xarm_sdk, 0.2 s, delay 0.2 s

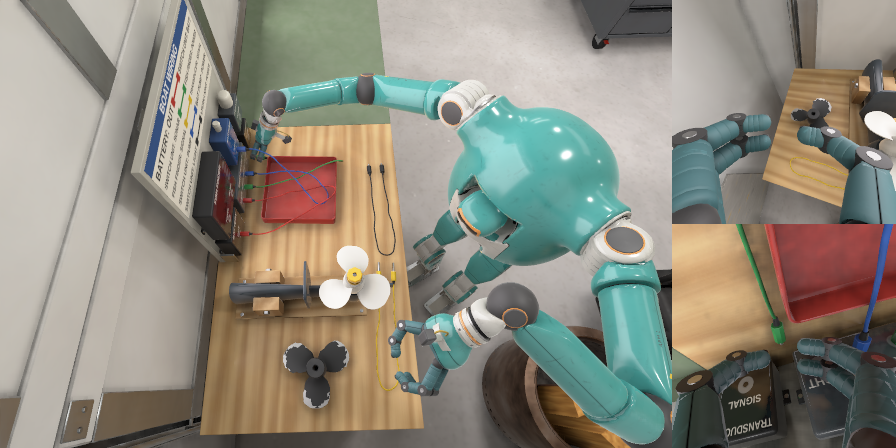R 497 -624 44, 35 -16 -92, 68 72 14, 26, tips 0 -22 129, 12 21 131, -12 21 130. L 566 161 357, 77 -9 -63, -32 -92 -25, 25, tips 0 22 129, 12 -21 130, -12 -21 130. Base. Camera 663 127 1063, -21 -34 -92, -83 55 -1
right.set_servo_cartesian([497.3, -624.2, 43.7, 171.3, 21.1, 133.1])
right.set_gripper_position(177)
right.move_thumb(0.0, -22.4, 129.5)
right.move_index(11.5, 21.0, 130.6)
right.move_middle(-11.5, 21.0, 130.4)
left.set_servo_cartesian([565.8, 160.6, 356.8, -158.8, -47.2, -34.9])
left.set_gripper_position(171)
left.move_thumb(0.0, 21.8, 129.1)
left.move_index(11.5, -20.6, 130.1)
left.move_middle(-11.5, -20.6, 130.2)
base.move(0.0, 0.0, 0.0)

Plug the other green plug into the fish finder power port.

right.set_servo_cartesian([497.7, -622.6, 13.6, 171.3, 21.0, 126.5])
right.set_gripper_position(178)
right.move_thumb(0.0, -23.0, 129.4)
right.move_index(11.5, 21.2, 130.3)
right.move_middle(-11.5, 21.3, 131.1)
left.set_servo_cartesian([565.7, 160.6, 356.7, -158.8, -47.2, -34.9])
left.set_gripper_position(172)
left.move_thumb(0.0, 21.5, 129.0)
left.move_index(11.5, -20.7, 130.1)
left.move_middle(-11.5, -20.7, 130.1)
base.move(0.1, 0.0, 0.0)
